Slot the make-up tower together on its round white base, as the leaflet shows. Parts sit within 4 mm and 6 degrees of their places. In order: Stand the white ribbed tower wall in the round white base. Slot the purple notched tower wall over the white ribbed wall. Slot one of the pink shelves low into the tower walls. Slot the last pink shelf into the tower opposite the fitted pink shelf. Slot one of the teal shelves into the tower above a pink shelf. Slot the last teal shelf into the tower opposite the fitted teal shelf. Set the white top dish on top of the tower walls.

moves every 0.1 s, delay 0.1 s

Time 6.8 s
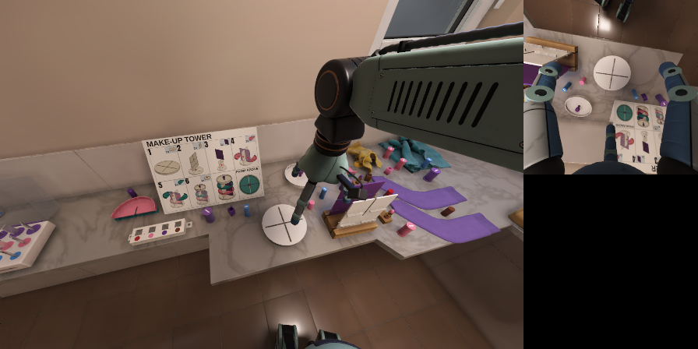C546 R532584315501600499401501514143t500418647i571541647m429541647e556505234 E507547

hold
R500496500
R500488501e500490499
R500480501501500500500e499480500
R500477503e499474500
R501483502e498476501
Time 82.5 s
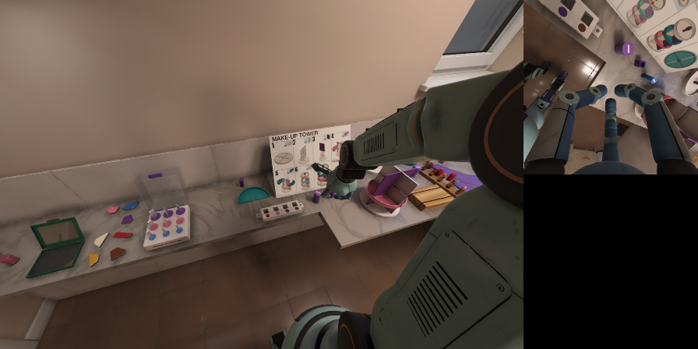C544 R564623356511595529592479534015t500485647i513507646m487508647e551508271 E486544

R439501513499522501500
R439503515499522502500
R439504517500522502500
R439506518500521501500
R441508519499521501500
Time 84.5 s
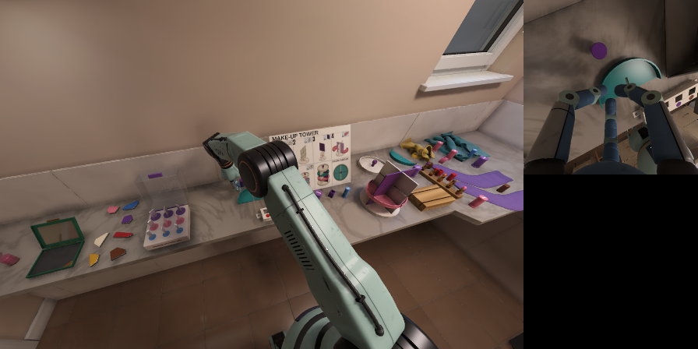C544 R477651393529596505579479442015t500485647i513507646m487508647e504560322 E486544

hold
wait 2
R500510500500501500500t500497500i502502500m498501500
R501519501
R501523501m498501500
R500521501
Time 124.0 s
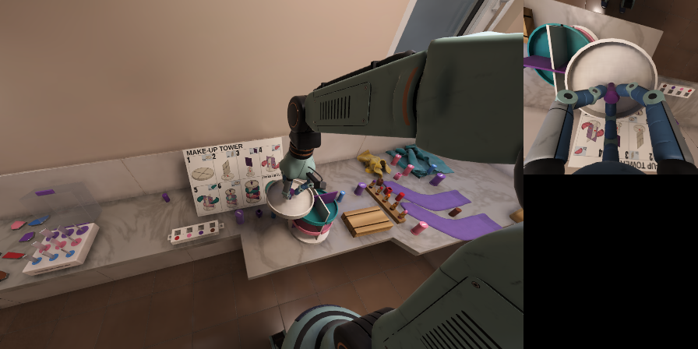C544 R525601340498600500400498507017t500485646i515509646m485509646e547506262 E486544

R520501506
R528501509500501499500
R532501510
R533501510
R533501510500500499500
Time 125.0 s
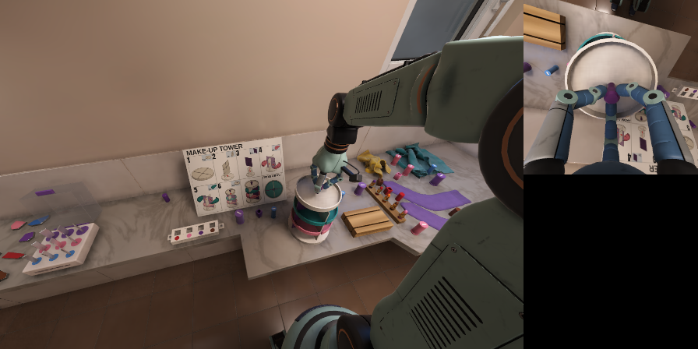C544 R550603348498600500400498507017t500485645i515509646m485509646e549507268 E486544

R502501500
hold
hold
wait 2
R501500501
R501502501
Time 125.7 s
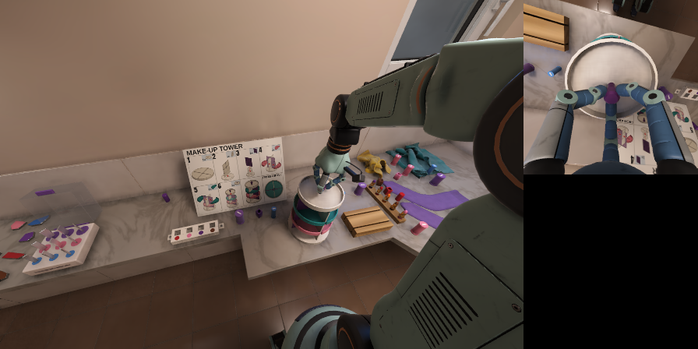C544 R552604348499600500400499507017t500485645i515509646m485509646e549507269 E486544

R500503500
R500504500
R500504500
R500505500
R500506500
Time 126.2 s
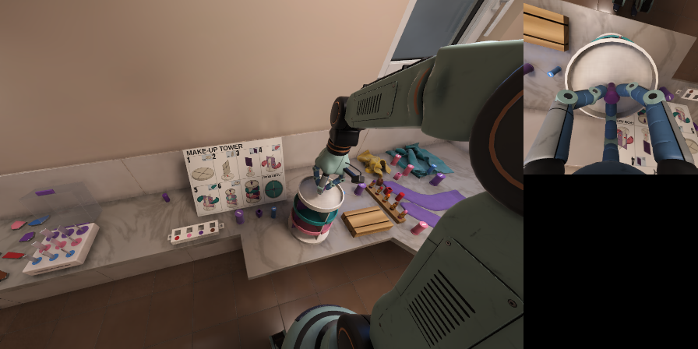C544 R552605349499600500400499507017t500485645i515509646m485509645e549507270 E486544

Rt500522488
R500506500
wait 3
R500503500
R500501500
R499501501500501500500
R498501501
R498501500500500500500t500522487i469483477m530484478
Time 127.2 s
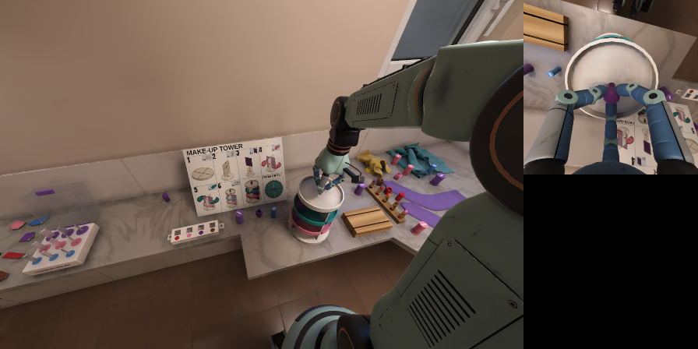C544 R552605349499600500400499508017t500485646i515508645m486509645e549507270 E486544

R499501499500498500500
R499501498
R500501497
R502501498500501500500
R503500499500502500500
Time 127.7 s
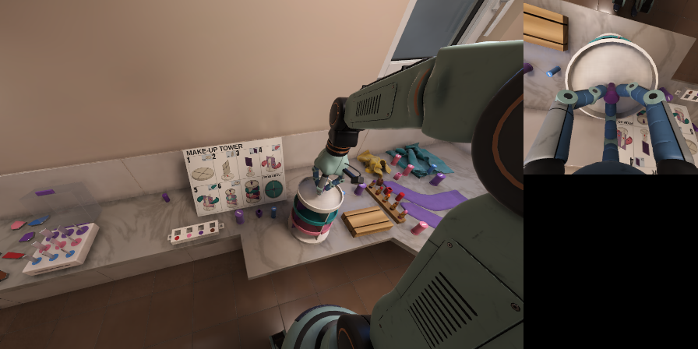C544 R551605348499600500400499507017t500485646i515509646m485509645e549507269 E486544

R503500501
R503499502500499500500
R501499503
R500499503500498500500
R499500502500500500500
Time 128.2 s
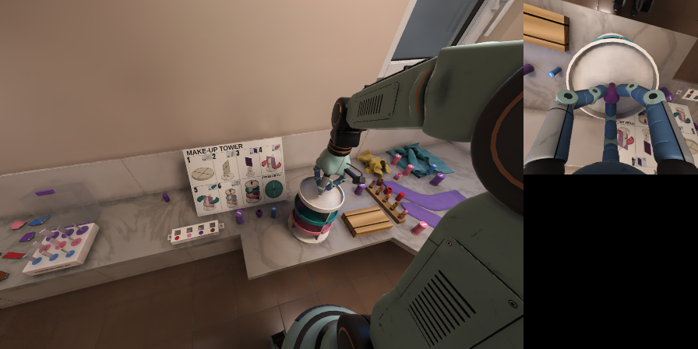C544 R552605348499600500400499507017t500485646i515509646m485509645e549507270 E486544

R498500501500502500500
R497500500
R497499499
R499499498500499500500
R500500497500498500500
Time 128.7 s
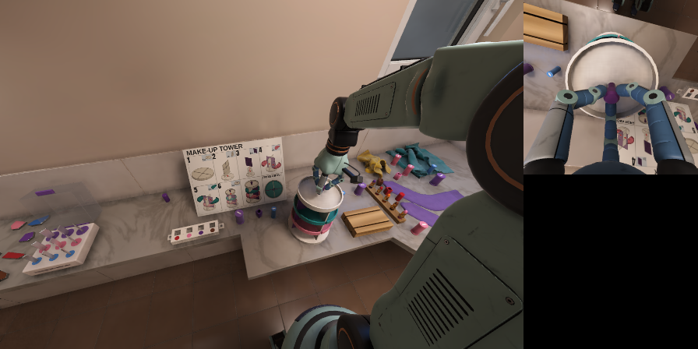C544 R551605349499600500400499508017t500485646i515508646m485509645e549507270 E486544

R501500498
R501499499500501500500
R501499500
R501500501
R501502501
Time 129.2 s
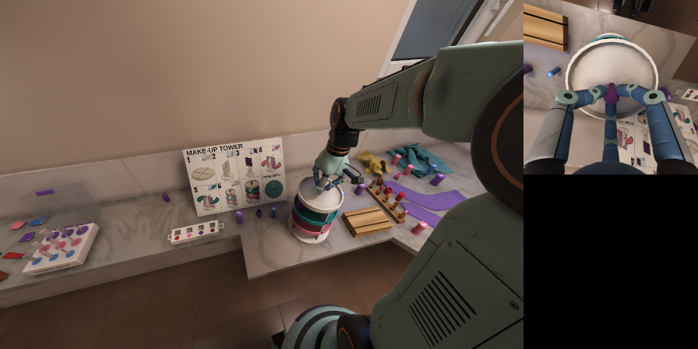C544 R552606348499600500400499507017t500485646i515509646m485509645e549507269 E486544

R500504500
R500503500
R500501500
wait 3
R500501500t500512494i483490490m517492490
Rt500501500i499500500m501500500
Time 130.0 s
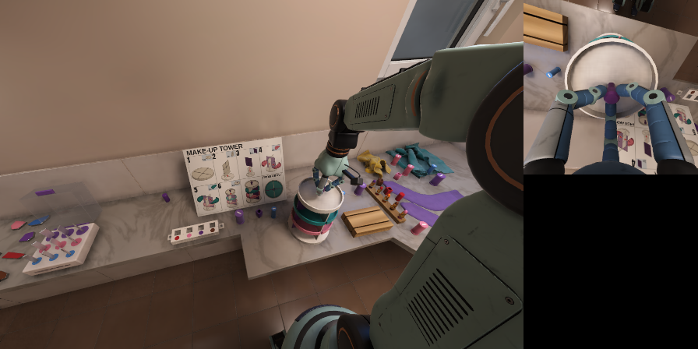C544 R552607348499600500400499507018t500485646i515509646m485509646e549507270 E486544

Rt500498500i502501500m498501500
Rt500496500i503502500m497502500
Rt500491500i507504500m493504500
Rt500489500i508504500m492504500
Rt500493501i505503501m495503501
hold
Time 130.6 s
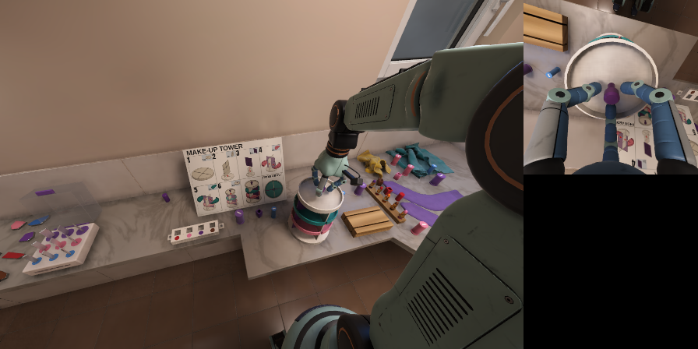C544 R552607348499600500400499507037t500474646i523513646m477513646e549507270 E486544

hold
hold
Rm500499500
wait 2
R500492500t500489500i509505500m491505500
R500484500
R500481498m492505500
R499482495
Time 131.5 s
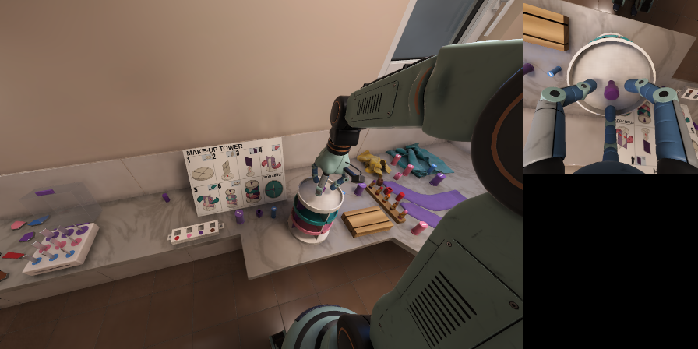C544 R552604348499600500400499507052t500465647i529517647m471516647e549507269 E486544

R497487487
R494493476
R491494463
R489493455
R489493455
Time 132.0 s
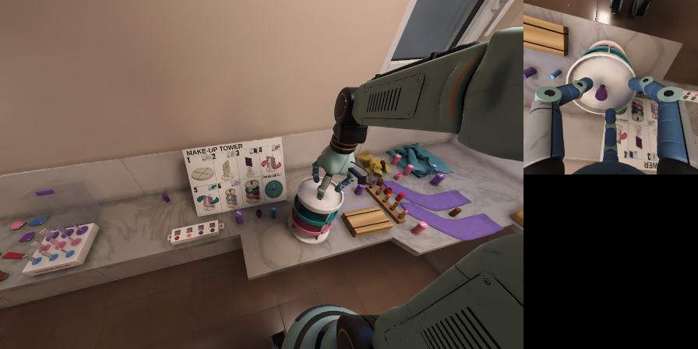C544 R549597338499600500400499508060t500462647i533519647m467519647e549505256 E486544

R490494461
R493495471
R496497481
R498499491
R499500497
